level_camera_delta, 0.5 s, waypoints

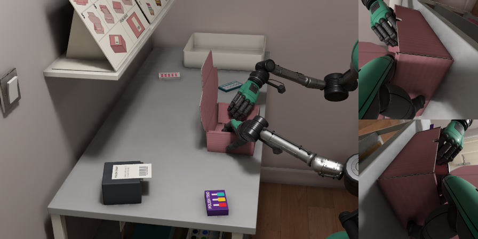R 197 877 1739, -61 79 -6, -9 -15 -99, 31, tips 16 28 123, 21 75 125, 4 72 125, -12 71 122, -27 73 109. L 153 880 1518, -53 80 29, -30 14 -94, 3, tips 13 -40 122, 21 -58 124, 5 -59 124, -12 -60 121, -28 -62 110. Base. Camera 1706, -1 45 89, 100 2 0

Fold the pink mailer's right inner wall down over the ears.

R500500506500500500474t501514498i500488499m500493500r500496500l500495500 L499514500499500499497t506472485i499514494m500509496r500505498l501503499 B500500500
